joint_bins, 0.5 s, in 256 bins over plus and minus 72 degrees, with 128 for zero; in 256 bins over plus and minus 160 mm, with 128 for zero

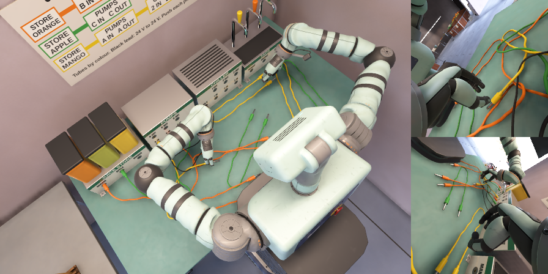R joints 43 86 -28 107 144 -83 -41, 445 -307 146, 12 1 -99, 1 100 1, 13, tips 15 22 91, 14 57 92, 5 37 62. L joints 88 38 -79 99 162 -132 -78, 373 92 70, -1 1 -100, 88 -47 -2, 20, tips 13 -23 104, 18 -56 105, 3 -55 106. Torso joints 212. Base. Camera 46 239 1104, 36 -17 -92, -64 -76 -10

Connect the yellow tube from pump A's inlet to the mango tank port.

127 128 128 127 129 128 127 41 128 128 128 128 128 128 128 128 128 129 127 128 127 128 128 128 63 128 128 128 128 128 128 128 128 128 128 128 129 128
